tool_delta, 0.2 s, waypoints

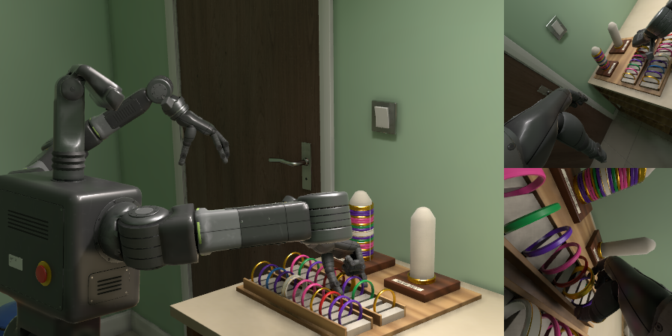R 210 636 1533, 32 84 -44, 81 0 58, 42, tips 14 6 124, 15 84 125, 6 43 72, -10 40 64, -21 39 58. L -145 397 1868, 0 100 0, -99 0 -11, 96, tips 15 12 123, 21 -106 124, 4 -106 125, -13 -107 122, -28 -104 102. Base. Camera 691, -1 22 98, 100 3 0

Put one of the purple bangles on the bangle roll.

R500500501500500500484t502513500i501489500m500500497r500500497l501500497 L500500500 B500500500
